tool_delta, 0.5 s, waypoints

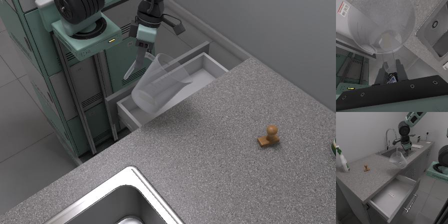R -89 670 721, -27 93 -26, 2 -26 -96, 22. Camera 873, -1 78 63, 100 1 0

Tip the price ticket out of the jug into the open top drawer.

R518448474491470467490
